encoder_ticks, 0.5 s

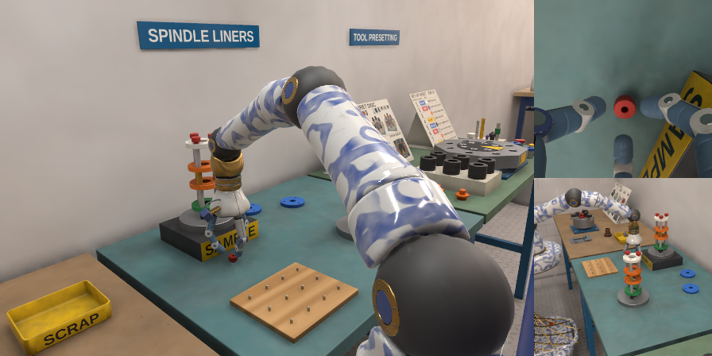R joints 31 59 24 62 -23 64 4, 629 -194 859, 0 0 -100, 98 -19 0, 35, tips 0 -25 147, 22 13 147, -22 13 147. Torso joints 519. Base. Camera -66 312 1289, 71 -64 -29, -68 -74 -4
2401,2716,2327,2758,1784,2772,2094,35,0,-25,147,22,13,147,-22,13,147,519,0,0,2048

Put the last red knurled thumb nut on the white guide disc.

2395,2737,2320,2756,1781,2752,2097,35,0,-25,147,22,13,147,-23,13,147,519,0,0,2048
